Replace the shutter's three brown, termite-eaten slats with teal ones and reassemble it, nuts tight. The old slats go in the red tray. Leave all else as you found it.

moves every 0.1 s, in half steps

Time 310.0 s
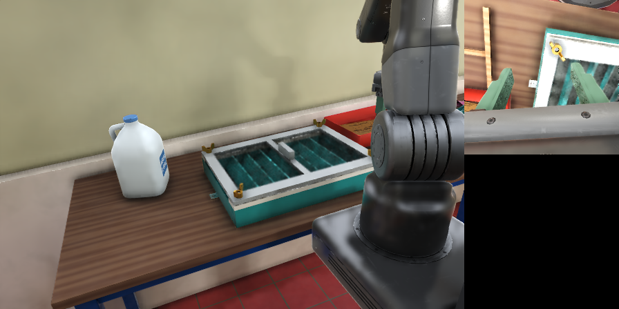C527 R600587456500600500416500445070e575460399

done
